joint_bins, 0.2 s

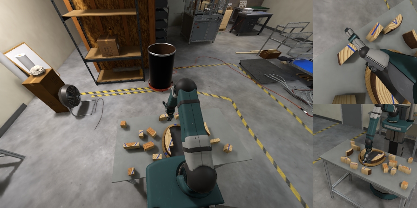R joints 2 59 98 23 78, 549 17 103, -10 59 -80, 13 -79 -60, 0, tips 114 52 50, 22 51 76, 5 52 80. Torso joints 847. Base. Camera 18 164 976, 65 -8 -76, -12 -99 0

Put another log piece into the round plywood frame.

126 132 117 136 155 0 128 129 127 128 128 128 128 128 128 128 128 128 128
